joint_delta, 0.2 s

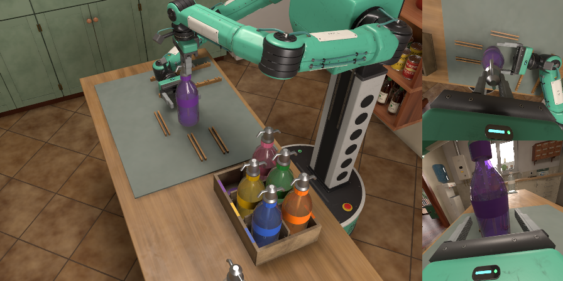R joints 41 38 -55 80 -33 62 -98, 604 -97 114, -6 100 0, 100 6 2, 100. L joints 102 6 -95 80 -78 88 71, 598 -76 266, 0 0 -100, -3 -100 0, 27. Torso joints 707. Base. Camera 979 984 1055, -28 -64 -71, -91 42 -2

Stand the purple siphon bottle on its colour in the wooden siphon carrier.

R511539503500527531498500 L534537512523525521478473 B500500500
